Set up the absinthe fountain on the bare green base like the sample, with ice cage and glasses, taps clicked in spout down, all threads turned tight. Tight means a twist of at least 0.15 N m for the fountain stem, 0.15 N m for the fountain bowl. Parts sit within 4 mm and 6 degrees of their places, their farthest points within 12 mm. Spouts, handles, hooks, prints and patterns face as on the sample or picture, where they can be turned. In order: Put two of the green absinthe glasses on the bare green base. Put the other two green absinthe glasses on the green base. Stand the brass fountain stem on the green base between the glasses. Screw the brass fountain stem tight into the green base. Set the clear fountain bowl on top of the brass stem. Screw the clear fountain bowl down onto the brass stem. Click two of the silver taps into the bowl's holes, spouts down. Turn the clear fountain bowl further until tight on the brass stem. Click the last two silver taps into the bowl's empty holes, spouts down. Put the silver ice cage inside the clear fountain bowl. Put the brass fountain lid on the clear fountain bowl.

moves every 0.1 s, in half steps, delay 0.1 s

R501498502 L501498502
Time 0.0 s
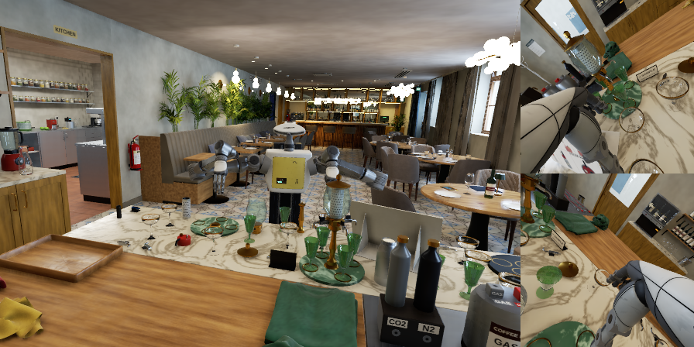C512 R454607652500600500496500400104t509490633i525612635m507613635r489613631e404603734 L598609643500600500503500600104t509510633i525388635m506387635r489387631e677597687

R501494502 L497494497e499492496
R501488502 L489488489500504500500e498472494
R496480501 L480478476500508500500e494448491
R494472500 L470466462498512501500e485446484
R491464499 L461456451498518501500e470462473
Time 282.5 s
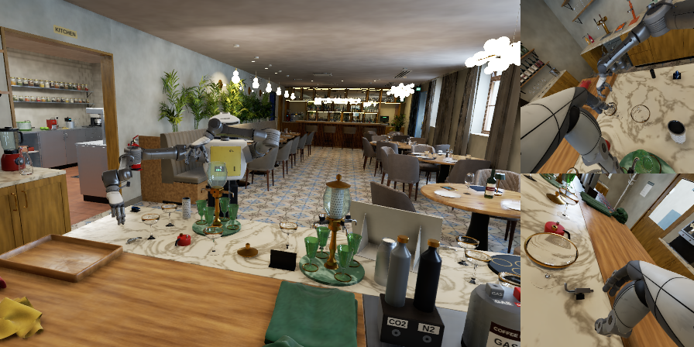C512 R325647628500600499559500419052t513517634i526584636m507585636r489543571e304578734 L413578691500600500585500552104t509510633i526389635m506388635r489457571e522544717

R549526494502432499500
R547536494500436500500e562550428
R539544495500446500500e565540431
R523542499500466500500e551534454
R510534503501484502500
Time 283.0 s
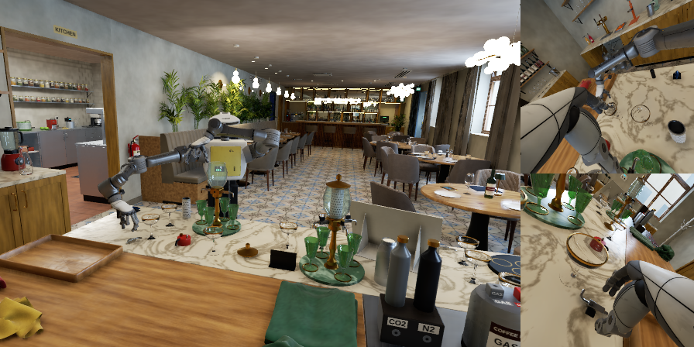C512 R337657625501600500593499464052t513517634i526585636m507585636r489543571e317590718 L413578691500600500585500552104t509510633i526389635m506388635r489457571e522544717

R502518506
R501502504
hold
hold
hold
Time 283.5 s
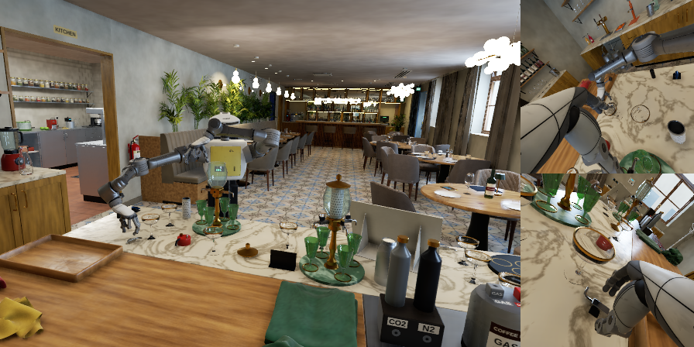C512 R337661625500600500595500467052t513517634i526585636m507585636r489543571e320593715 L413578691500600500585500552104t509510633i526389635m506388635r489457571e522544717

hold
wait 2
R500496504
hold
R500498504
hold
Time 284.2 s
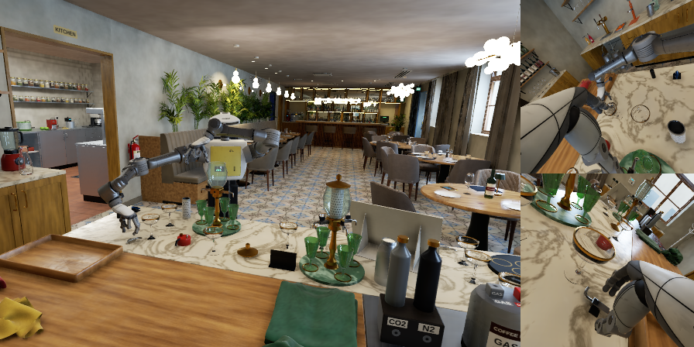C512 R337661625500600500595500467052t513517634i526585636m507585636r489543571e320593715 L413578691500600500585500552104t509510633i526389635m506388635r489457571e522544717

hold
R506502504500502500500
R509512505500504500500
R509524505498504501500
R506532504
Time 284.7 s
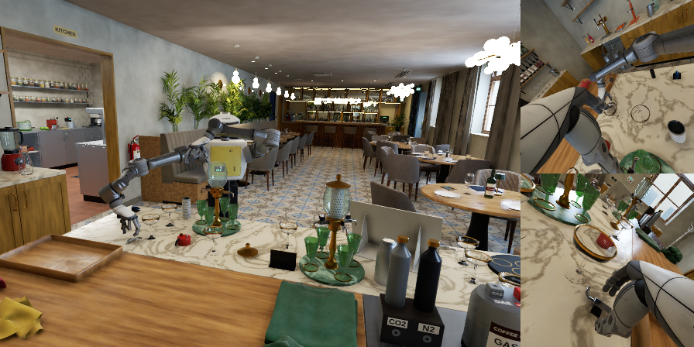C512 R338663626500600500594500466052t513517634i526585636m507585636r489543571e320594716 L413578691500600500585500552104t509510633i526389635m506388635r489457571e522544717

R503530503499502498500
R503524503
R503518503
R501512504
R501504504
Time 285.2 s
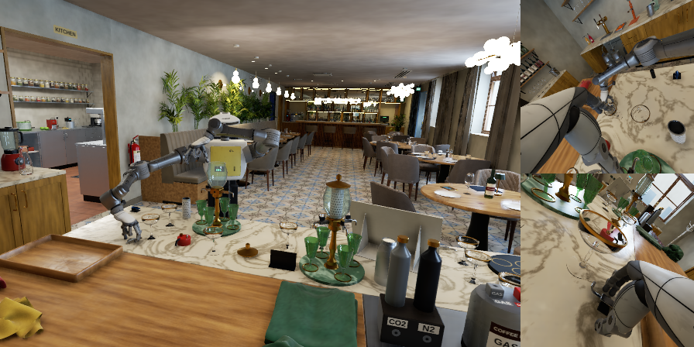C512 R338671626501600500594499465052t513517634i526585636m507585636r489543571e321598715 L413578691500600500585500552104t509510633i526389635m506388635r489457571e522544717

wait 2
Rt500503500i500497500m500498500
Rt501506500i500494500m500495500
Rm500495500
Rt501505500i500494500m500495500
Rt501504500i500494500m500495500
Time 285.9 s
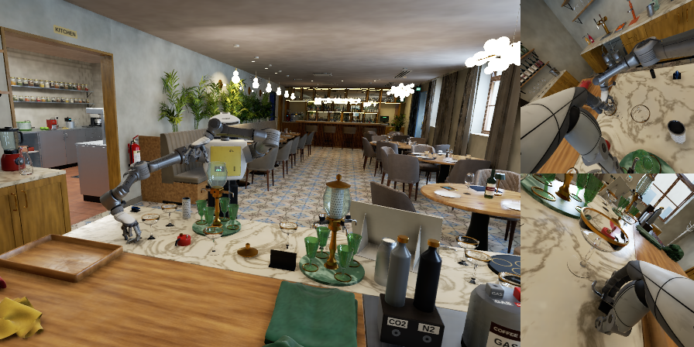C512 R338671626501600500594499465043t514521634i526580636m507581636r489543571e321599715 L413578691500600500585500552104t509510633i526389635m506388635r489457571e522544717

Rt501504500i500494500m500495500
Rt501504500i500493500m500495500
Rt501505500i500493500m500494500
Rt501505500i500493500m500494500
Rt500501500i500498500m500494500
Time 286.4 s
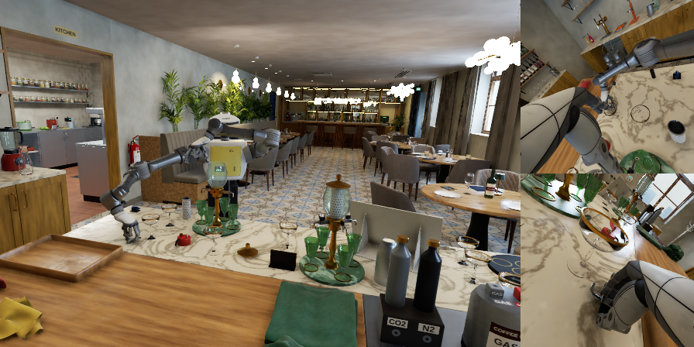C512 R338671626501600500594499465030t514526634i526571636m507574636r489543571e321599715 L413578691500600500585500552104t509510633i526389635m506388635r489457571e522544717

Rt501507499i499495499m500498499
Rt502517496i499491497m499494497r500500497
R501498504t503527492i498487495m499490495
Rt503528491i498486495m499489495r500500497
Rt503529491i498485495m499488495r500500497
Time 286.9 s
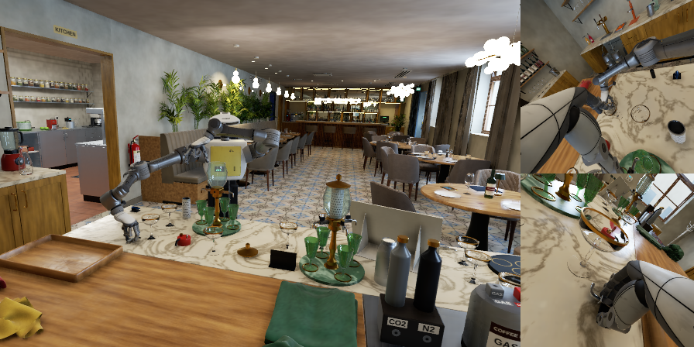C512 R338671626501600500594499465027t515527634i526569636m507571635r489544569e321599715 L413578691500600500585500552104t509510633i526389635m506388635r489457571e522544717

Rt503528491r500500497
Rt503527491r500500497
Rt503528491r500501497
Rt503527491r500501497
R501494504t503527491r500501497 L503496503t501495501i500501500m501501500
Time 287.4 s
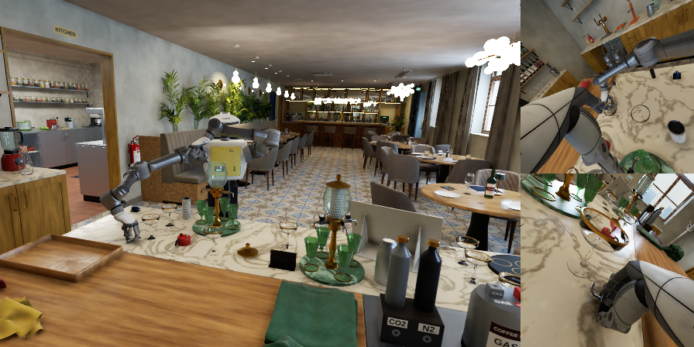C512 R338672626501600500594499465026t515527634i526569636m506571635r489544564e321599715 L413578691500600500585500552104t509510633i526389635m506388635r489457571e522544717

R501476504t502527491r500501497 L503482503t501492501i500504500m501505500
R503452503t502527491 L501462504500498500500t502489501i500507500m500508500
R501426504500502500500t502527491r500501498 L504440505500496500500t502489500i500506499m500511500
R501406504500504500500t502527491r500502499e485454506 L510426505500496500500t502489500m500511500
R503394503500506500500t502527491e485444506 L526420501500496500500t502490500i500505499m500511500
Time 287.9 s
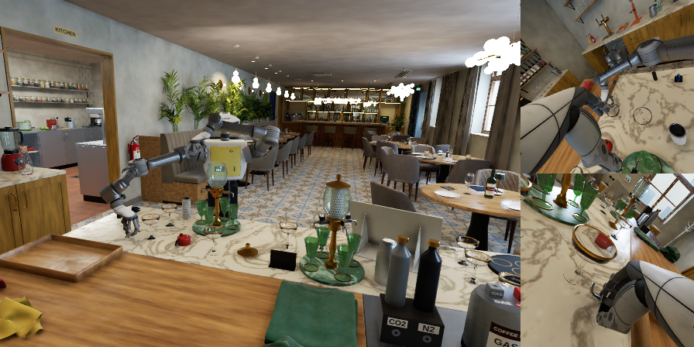C512 R338660626501600500593499464026t515527634i526569636m506571635r489546560e318594717 L414568691500600501584500554083t511497634i525399636m507397635r489457571e521539718

R503392503500508500500t502527491r500501500 L542420498500494500500t502490500i500507500m500511500
R503392503500510500500t502527492 L561434496500492500500t501495500i500510500m500511500
R503392503500510500500t502527492 L576450492500492500500t501497500i500511500m500505500
R501392504500510500500t502527492m500488496 L587470492500494500500t501497500i500510500m500505500
R501390502500512500500t502527492 L593486489499492498500i500504500m500504500
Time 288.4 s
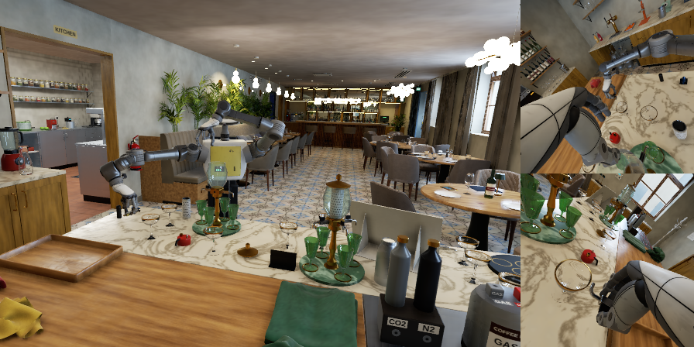C512 R339631626500600500590500456026t515527634i526569636m506571635r489547560e313580721 L428551689499600500581500559059t512487634i525411636m507412635r489457571e529531724

R503392503500512500500t502528491e502452499 L593496489499492498500t501497500i500503500
R503392503500512500500t502528491 L593500491500492500500t500494499i500503499m500503499e564512526
R501392504500514500500t502528491i497485495 L593508491500490500500t500500501i500501500m500501500e565516528
R501392504500514500500t502528491 L591518492500490500500t500497500i500502500m500502500e562522527
R501392504500514500500t502528491 L585530492500492500500t500501500i500499500m500499500
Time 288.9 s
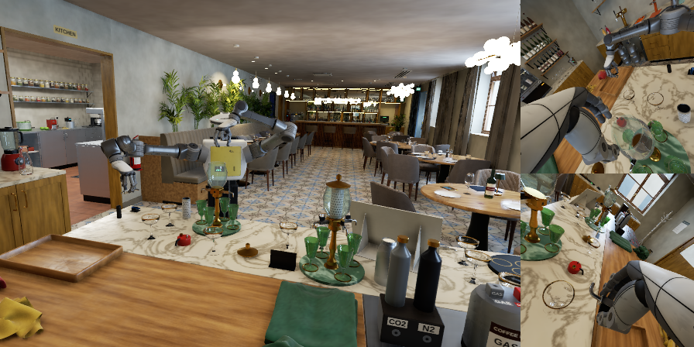C512 R339602626500600500584500445026t515527634i526569636m507571635r489547560e312566723 L453552685499600500575501566050t513483634i525416635m507416635r489457571e548535731

R503392503500514500500t502528491 L581542492499492498500m500499500
R503394503500514500500t502528491 L574554490501490497500t500501500
R501394504500514500500t502528491 L566562493502490499500
R500394511500514500500t502528491 L558570494500492500500
R501396523501514502500t502528491 L552574497500492500500
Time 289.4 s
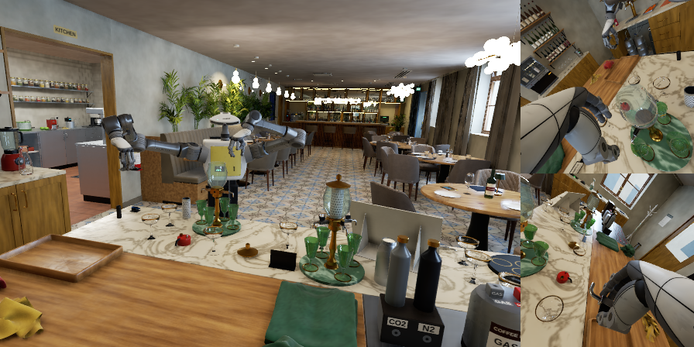C512 R339573626500600500575500434026t515527634i526569636m507571635r489547560e315556721 L474566682500600500570500572051t513483634i525415635m507415635r489457571e564544739

R497408546499512503500t502528491m499488495 L549576498500490500500
R495426569498512501500t502528491 L546578497499492498500e535544523
R489460588500512500500t502528491e454482574 L544578498499492498500e531542524
R487494599500512500500t502528491e444486597 L544578498500492500500e533544524
R488524601502510499500t502528491 L546580497500494500500
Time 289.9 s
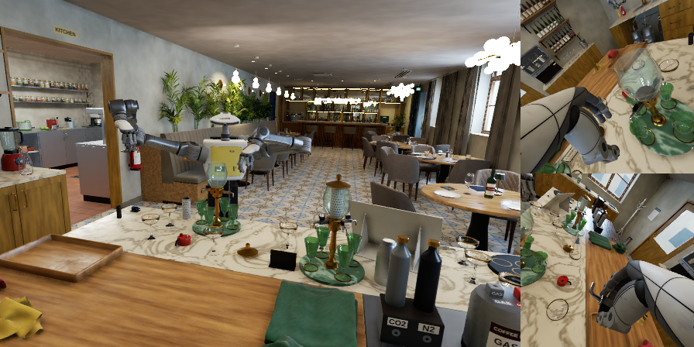C512 R337555642499600499567500426026t515527634i526569636m507571635r489547560e310548732 L486588680500600500564500577051t513483634i525415635m507415635r489457571e575556746

R491542598501510497500t502528491 L548578496500494500500
R493554586501508497500t502528491 L545576495500494500500
R494558578502506499500t502528491 L542568497
R494552560502506499500t502528491 L532554498500496500500
R495538543t502528491 L523536499
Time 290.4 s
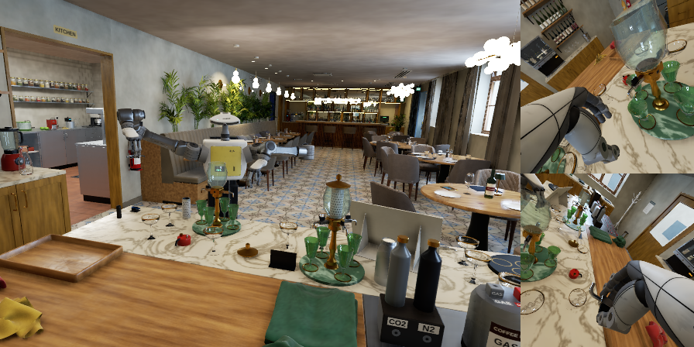C512 R334568665499600500560500420026t515527634i526569636m507571635r489547560e299543763 L498608679500600500560500580051t513483634i525415635m507415635r489457571e582568753

R498520522t502528491 L513518499
R501504508t502528491
R501500504t502528491
Rt502528491
Rt502528491
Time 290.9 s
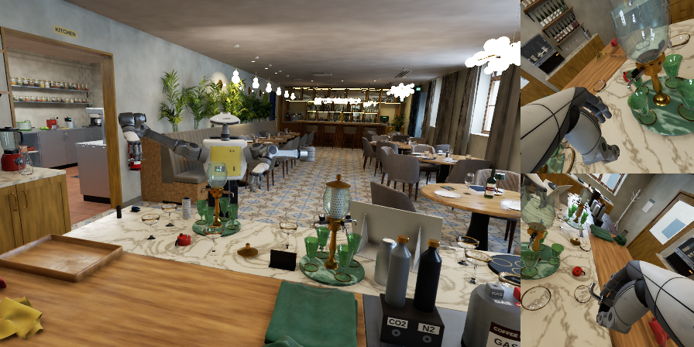C512 R334572669500600500560500420026t515527634i526569636m507571635r489547560e299541771 L500612678500600501559500581051t513483634i525415635m507415635r489457571e583571755

Rt502528491
Rt502528491 B501501500
Rt502528491 B502506500
Rt502528491 B505512500
Rt502528491 B508519500
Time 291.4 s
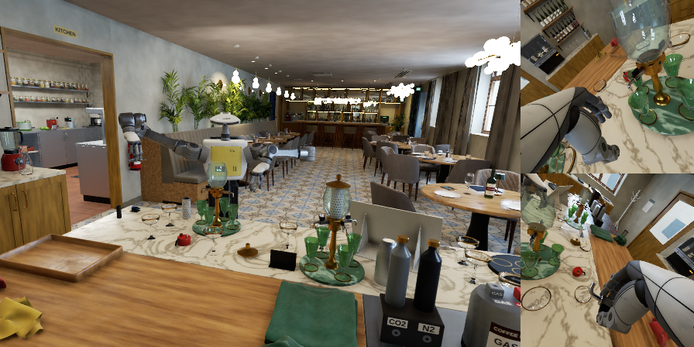C512 R335573669500600500560500420026t515527634i526569636m507571635r489547560e300541771 L501612678500600500559500581051t513483634i525415635m507415635r489457571e584571755

Rt502528491 B511525501
Rt502528491 B513531501
Rt501527491 B516537500
Rt501528491 B518542500
Rt501528491 B520547501
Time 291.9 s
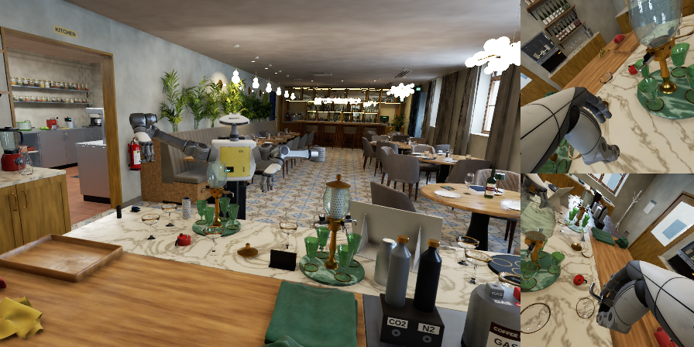C512 R353572665500600500560500420026t515527634i526569636m507571635r489547560e316541768 L519612674500600500559500581051t513483634i525415635m507415635r489457571e600571752

Rt501527491 B521551501
Rt501527491 B523555501
Rt501527491 B525558501
Rt501527491 B526561501
Rt501527491 B527563501
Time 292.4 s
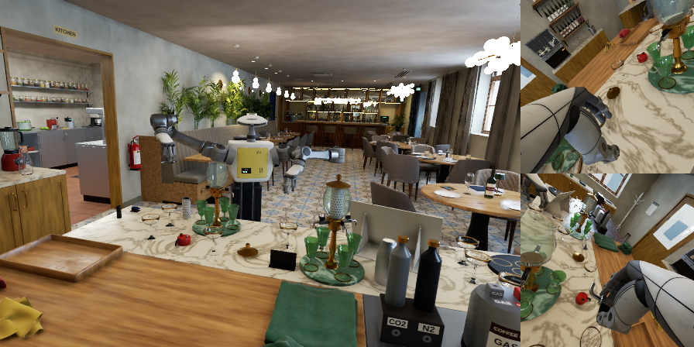C512 R385572659500600500560500420026t515527634i526569636m507571635r489547560e346541761 L551612669500600500559500581051t513483634i525415635m507415635r489457571e631571746

Rt501527491 B528565501
Rt501527491 B528566501
Rt501527491 B528566501
Rt501527491 B527565501
Rt501527491 B527564501
